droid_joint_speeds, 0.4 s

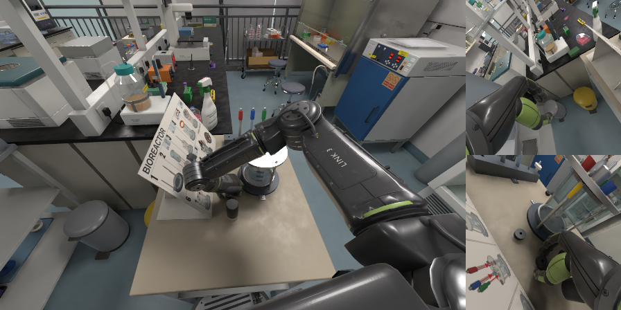R joints 90 8 -120 94 76 -96 165, 433 -91 18, 0 -1 -100, 25 -97 1, 38, tips 15 20 124, 24 74 126, 7 73 125, -10 40 66, -22 39 59. L joints 94 69 -42 102 81 -109 27, 424 387 425, 0 1 -100, -100 0 0, 32, tips 15 -23 124, 21 -71 125, 4 -70 125, -12 -71 121, -27 -72 109. Torso joints 462. Base. Head -15 46. Camera 101 -18 582, 67 -18 -72, -26 -97 0

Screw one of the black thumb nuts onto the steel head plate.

[0.00, 0.00, 0.00, 0.00, 0.00, 0.00, 0.00, 0.74, 0.000, 0.017, 0.000, 0.000, -0.021, 0.000, 0.000, -0.019, 0.000, 0.000, 0.000, 0.000, 0.000, 0.000, 0.000, 0.00, 0.00, 0.00, 0.00, 0.00, 0.00, 0.00, 0.67, 0.000, 0.000, 0.000, 0.000, 0.000, 0.000, 0.000, 0.000, 0.000, 0.000, 0.000, 0.000, 0.000, 0.000, 0.000, 0.000, 0.000, 0.000, 0.000, 0.00, 0.00]
